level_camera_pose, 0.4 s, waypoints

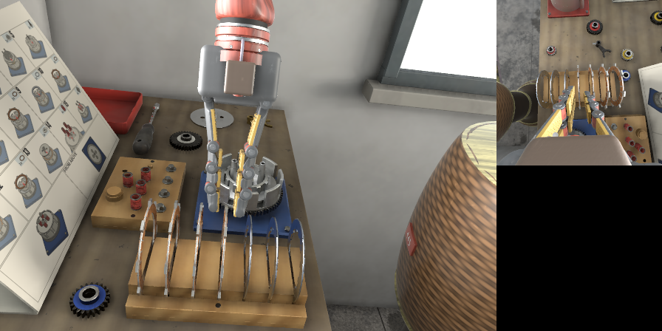R 9 301 386, 1 92 -38, -100 0 -1, 19. Base. Camera 1256, 6 55 84, 99 -12 0
R502575346501592462400500499019 B500500500

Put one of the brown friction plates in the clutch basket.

R502578345501592462400500499019
